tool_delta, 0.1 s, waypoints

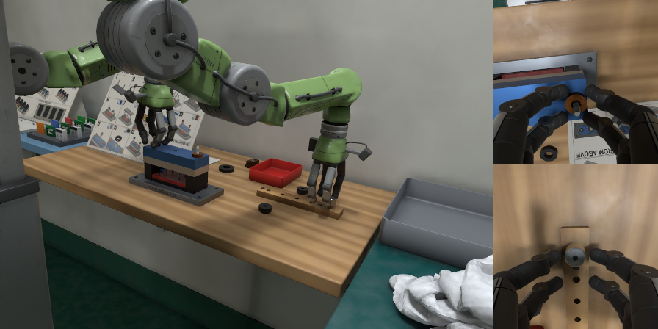R 209 346 835, 0 100 0, -52 0 -85, 31, tips 18 -24 146, 18 24 147, -18 23 147, -18 -24 146. L -222 269 960, -4 100 5, -78 -6 62, 18, tips 18 18 147, 18 -16 146, -18 -16 146, -18 17 146. Base. Camera 388, 2 32 95, 100 -7 0

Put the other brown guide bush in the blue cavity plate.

R500500500499500499499t500499500i500500500m500500500r500499500 L500501479502500500502t500499500i500497501m500500500r500499500 B500500500
